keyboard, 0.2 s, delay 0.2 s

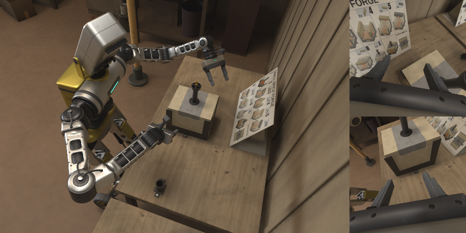R 3 963 706, 36 60 71, 89 0 -45, 67. L 260 914 980, 36 64 -67, -88 0 -47, 77. Base. Camera 1193, 3 78 63, 100 -3 0

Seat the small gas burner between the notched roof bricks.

esc
